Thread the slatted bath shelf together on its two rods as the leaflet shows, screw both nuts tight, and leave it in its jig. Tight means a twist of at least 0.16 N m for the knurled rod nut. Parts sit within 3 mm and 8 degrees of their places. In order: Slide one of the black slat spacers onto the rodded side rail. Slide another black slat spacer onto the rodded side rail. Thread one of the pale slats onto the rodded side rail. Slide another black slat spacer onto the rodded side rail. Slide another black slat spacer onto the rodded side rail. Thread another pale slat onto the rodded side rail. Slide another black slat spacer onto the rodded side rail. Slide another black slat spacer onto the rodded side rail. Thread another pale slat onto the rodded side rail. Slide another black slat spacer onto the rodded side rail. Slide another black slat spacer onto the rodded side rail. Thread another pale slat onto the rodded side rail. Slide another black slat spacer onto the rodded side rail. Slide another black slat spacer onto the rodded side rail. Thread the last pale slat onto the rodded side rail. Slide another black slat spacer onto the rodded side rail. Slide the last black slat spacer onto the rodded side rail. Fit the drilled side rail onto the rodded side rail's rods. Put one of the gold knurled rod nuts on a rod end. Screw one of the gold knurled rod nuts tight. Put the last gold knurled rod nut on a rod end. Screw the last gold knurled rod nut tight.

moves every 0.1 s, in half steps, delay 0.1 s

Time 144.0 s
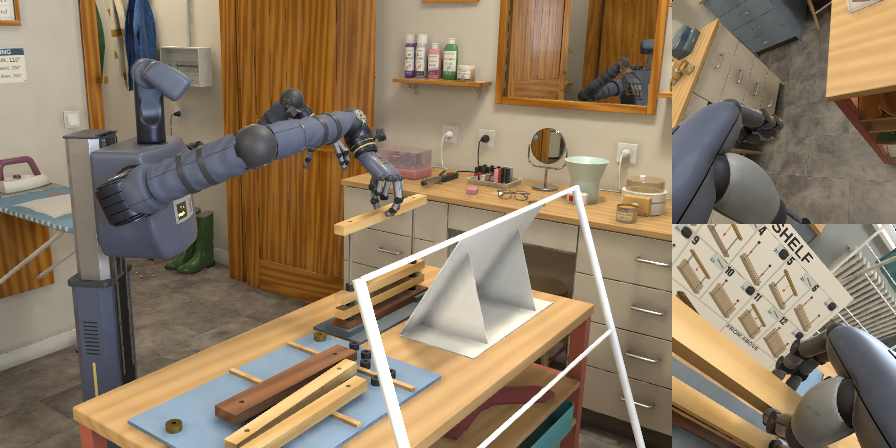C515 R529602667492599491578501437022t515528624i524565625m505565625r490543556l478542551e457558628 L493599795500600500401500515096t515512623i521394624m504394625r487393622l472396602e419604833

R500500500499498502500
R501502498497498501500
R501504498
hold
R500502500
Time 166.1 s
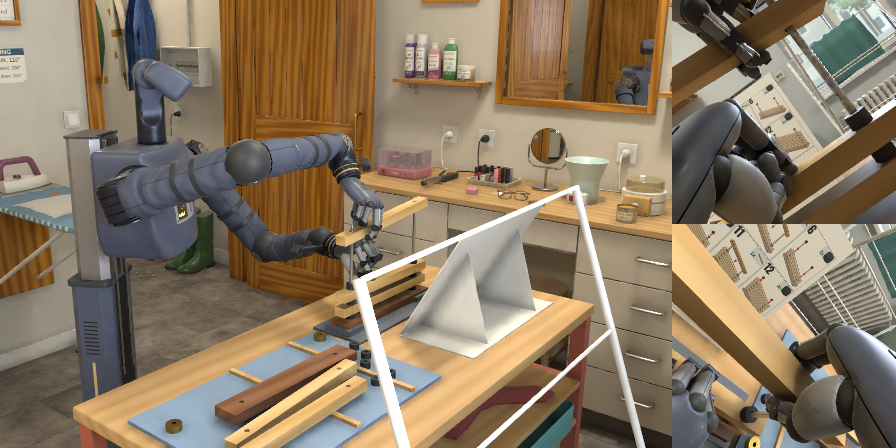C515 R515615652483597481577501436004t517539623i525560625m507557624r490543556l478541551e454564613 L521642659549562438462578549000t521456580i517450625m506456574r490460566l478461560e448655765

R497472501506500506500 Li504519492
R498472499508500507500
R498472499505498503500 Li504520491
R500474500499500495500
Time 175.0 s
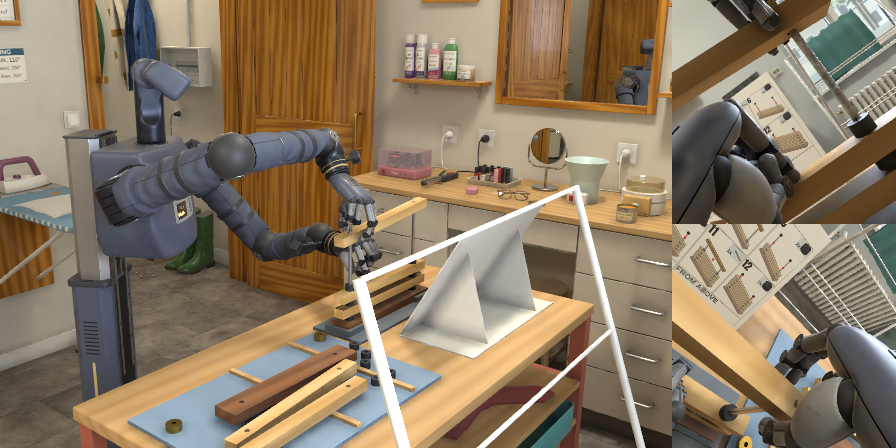C515 R509611644489598486577500436039t515520625i523574625m506574625r490540566l479540560e446559600 L520641658548565440460576550000t521457580i518457623m506456574r490460566l478461560e448655763

R475502472 L479500476
R483514481 L479500476i500501499
R489528491e494506490 L481502477
R494532499 L490510485i500500499
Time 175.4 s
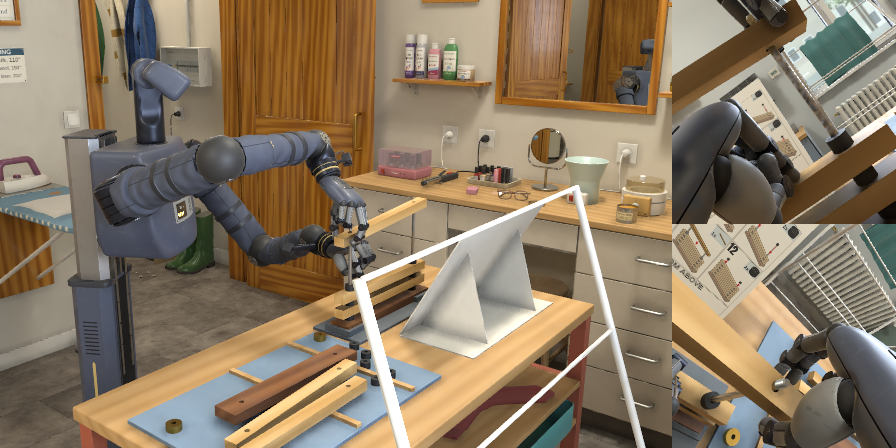C515 R505613639489598486577500437039t515520625i523574625m506574625r490540566l479540560e443560596 L515641653548565440460576550000t521457580i518457623m506456574r490460566l478461560e446658758

R497526501 L495518493i499499500
R499516502 Li499498501
R500508500
Li500501499
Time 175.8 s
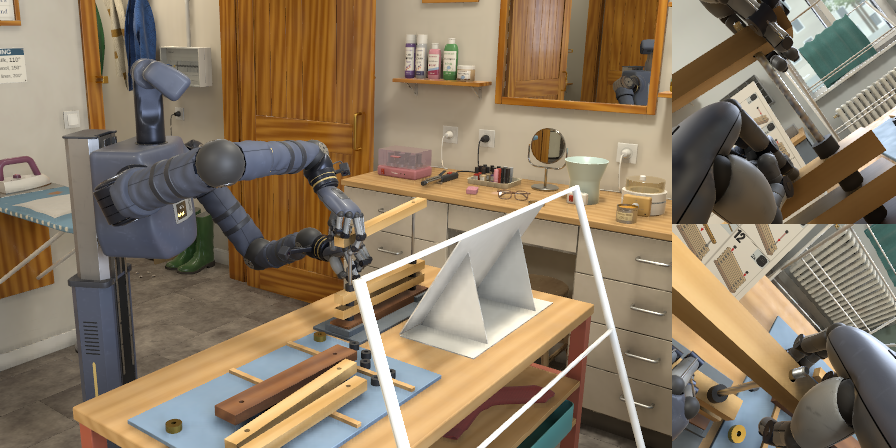C515 R504617639489598486577500436039t515520625i523574625m506574625r490540566l479539560e444562596 L514642652548564440460577550000t521456580i517454624m506456574r490460566l478461560e445659757

Li500501499
L501512498
hold
R504502498
Li499500500
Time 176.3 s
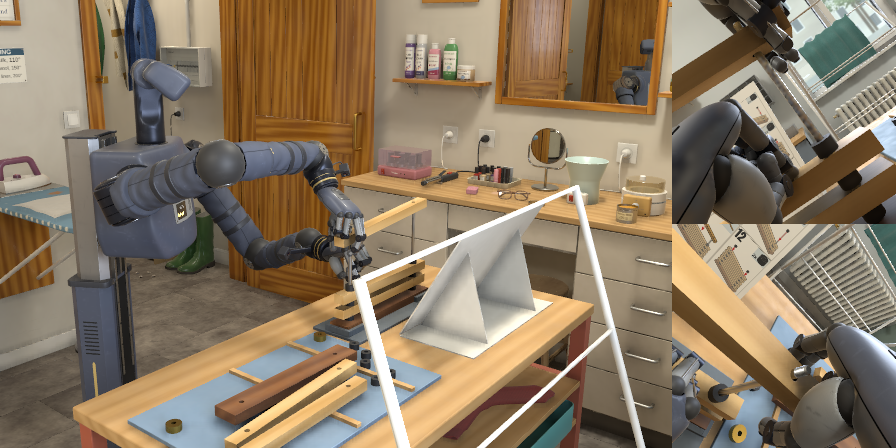C515 R504618639489598486577500436039t515520625i523574625m506574625r490540566l479539560e444562596 L514642652548564440460577550000t521456580i517453624m506456574r490460566l478461560e445659757

hold
hold
R504484498501500498500 Li500501499
R507470500 Li500501499
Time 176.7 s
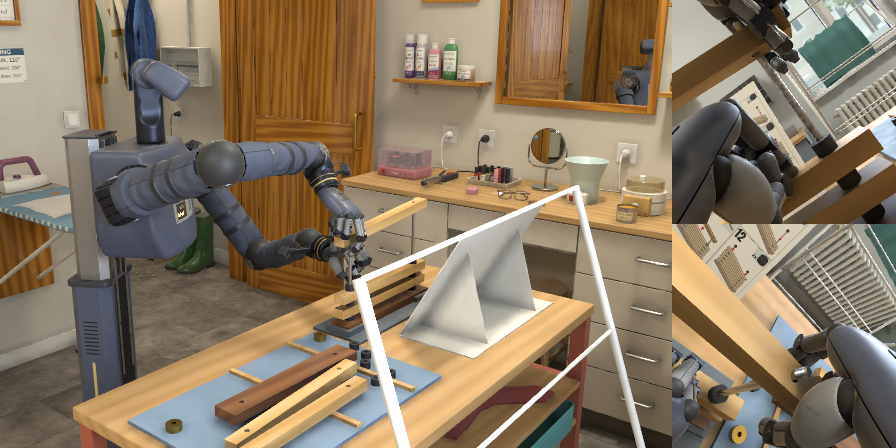C515 R504617639489598486577500436039t515520625i523574625m506574625r490540566l479539560e444561595 L514642652548564440460577550000t521456580i517452625m506456574r490460566l478461560e444659757

R516466512503500499500
R528474528503500499500 Li500500499
R539486541 Li500499500
R543498548
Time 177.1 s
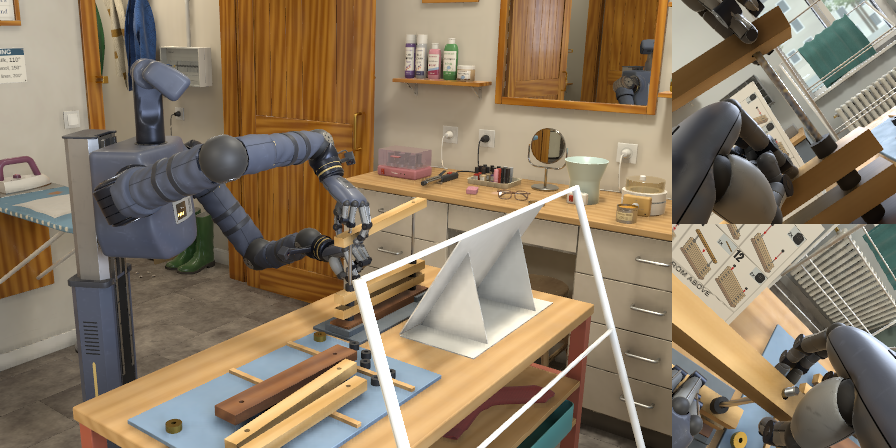C515 R509611644490599488577500436039t515520625i523574625m506574625r490540566l479539560e447560601 L514642651548564440460577550000t521456580i517452624m506456574r490460566l478461560e444659757

R542504550e531496558 Li499498500
R542508547
R542510547 Li499497500
R541514549
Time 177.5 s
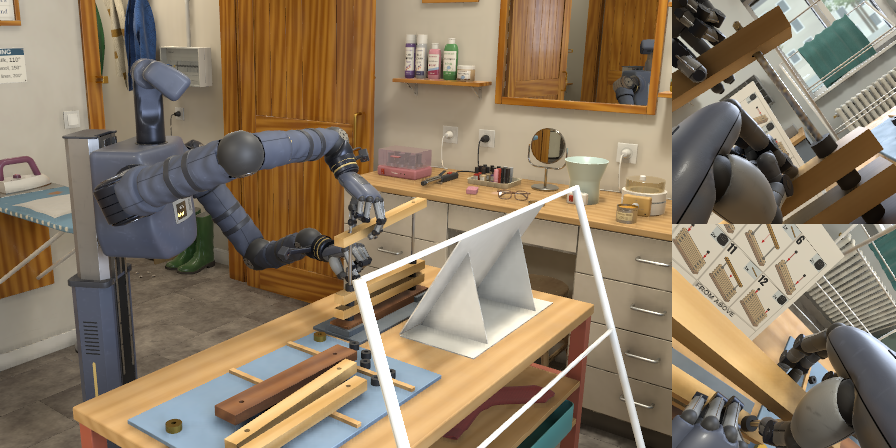C515 R518612655489599488577500436039t515520625i523574625m506574625r490540566l479540560e453560613 L514642651548564440460577550000t521456580i517452625m506456574r490460566l478461560e444659757

R541512549 Li499497500
R539512548 Li499497500
R532508540 Li499496500
R522506529 L504510498
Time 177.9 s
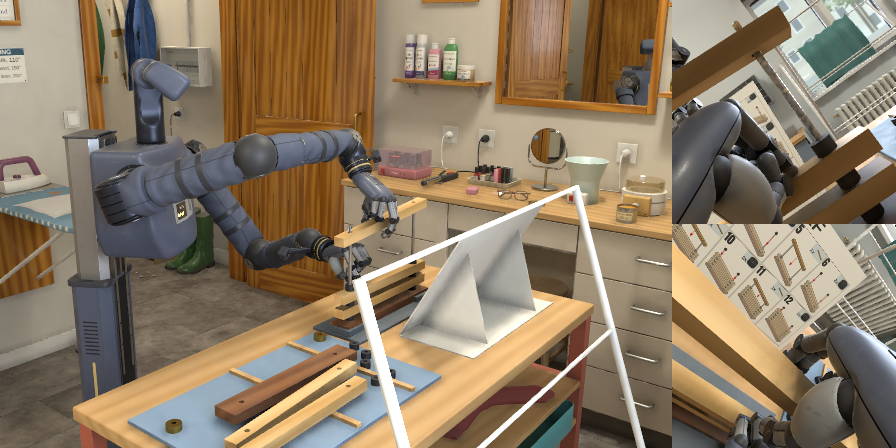C515 R526614665489599488577500436039t515520625i523574625m506574625r490540566l479540560e458563626 L514642652548564440460577550000t521456580i517451625m506456574r490460566l478461560e444659757

R512502516
Li499496500
R503502499
Rt500505500i501497501m500495500
Rt500506500
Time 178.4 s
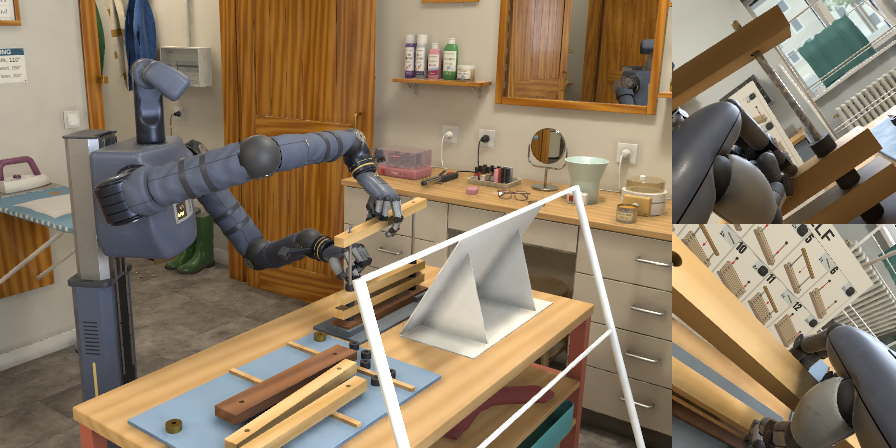C515 R527615667490599488577500436039t515520625i523574625m506574625r490540566l479539560e459564628 L514642651548564440460577550000t521456580i517450625m506456574r490460566l478461560e444659757

Ri500496500m500495500
Rt500505500i500494500m500495500
Rt500505500i500494500m500495500
Rt500505500i500495500m500494500
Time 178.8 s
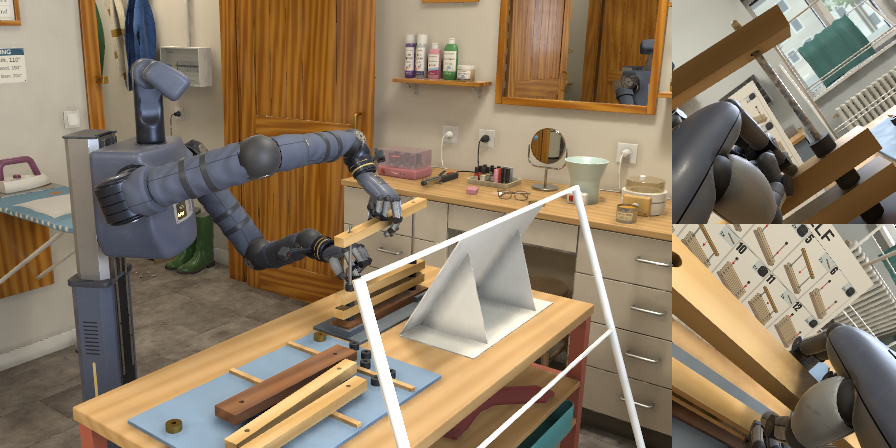C515 R527615667490599488577500436026t515526625i524568626m506567626r490540566l479539560e459564628 L514642651548564440460577550000t521456580i517450625m506456574r490460566l478461560e444659757

Rt500505500i500494500m500494500
Rt500505500i500494500m500494500
Rt500505500i500494500m500494500
Rt500505500i500498500m500494500
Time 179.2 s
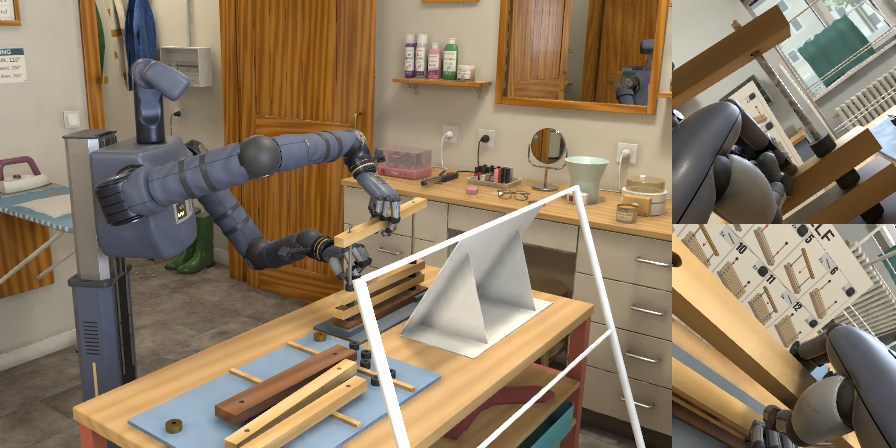C515 R527615667490599488577500436011t516533625i524561626m506559626r490540566l479539560e459564628 L514642651548564440460577550000t521456580i517450625m506456574r490460566l478461560e444659757

Rt499505500m500494500
Rt499505500m500494500 Li499497500
Rt500504499i499495499m500498499 Li499497500
Rt501510496i499492498m499496497r500501498l500500498 Li499497500
